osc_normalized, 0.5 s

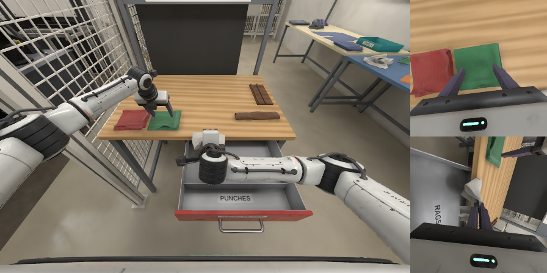R 515 -15 941, 82 1 -57, 57 0 82, 5. L 703 219 917, 40 0 -92, 0 -100 0, 84. Base. Head 0 49. Camera 148 0 1372, 66 0 -75, 0 -100 0

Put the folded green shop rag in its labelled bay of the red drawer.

[-0.005, 0.000, 0.008, 0.001, 0.006, 0.003, 0.91, 0.006, 0.014, -0.003, -0.001, -0.006, -0.001, -0.31, 0.000, 0.000, 0.000, 0.000, 0.000]
